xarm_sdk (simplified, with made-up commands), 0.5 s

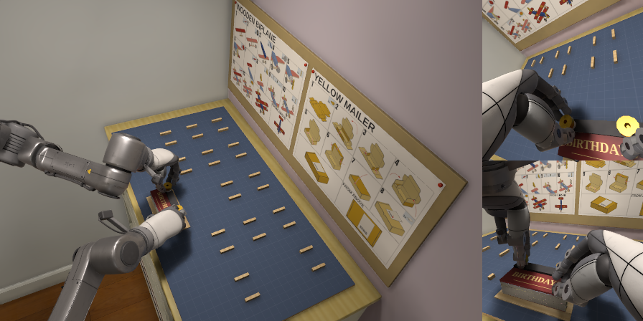R 465 84 63, 29 58 -76, 96 -15 25, 4, tips 17 40 134, 25 60 136, 7 61 135, -11 43 72. L 515 175 75, 0 0 -100, -91 -42 0, 19, tips 16 -32 134, 25 -68 136, 7 -68 136, -11 -44 71. Base. Camera 239 -478 868, 45 55 -70, 81 -58 7
right.set_servo_cartesian([465.3, 84.3, 63.1, 161.8, -36.5, 92.2])
right.set_gripper_position(34)
right.move_thumb(16.9, 40.4, 134.1)
right.move_index(25.2, 60.2, 135.8)
right.move_middle(6.8, 61.2, 135.1)
right.move_ring(-11.0, 43.3, 71.5)
left.set_servo_cartesian([514.5, 175.2, 74.8, -179.7, 0.2, -65.4])
left.set_gripper_position(159)
left.move_thumb(15.5, -32.3, 134.3)
left.move_index(25.3, -68.1, 135.8)
left.move_middle(7.1, -67.7, 135.8)
left.move_ring(-10.9, -43.6, 71.2)
base.move(0.0, 0.0, 0.0)

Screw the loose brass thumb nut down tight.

right.set_servo_cartesian([465.4, 84.6, 57.7, 162.4, -36.3, 91.8])
right.set_gripper_position(47)
right.move_thumb(15.9, 37.7, 135.5)
right.move_middle(6.3, 61.0, 135.3)
right.move_ring(-11.0, 43.3, 71.8)
left.set_servo_cartesian([514.3, 176.2, 73.6, -179.9, 0.2, -123.7])
left.set_gripper_position(15)
left.move_thumb(16.6, -42.5, 131.3)
left.move_index(24.4, -61.8, 134.2)
left.move_middle(6.9, -61.6, 133.2)
left.move_ring(-10.9, -43.7, 66.9)
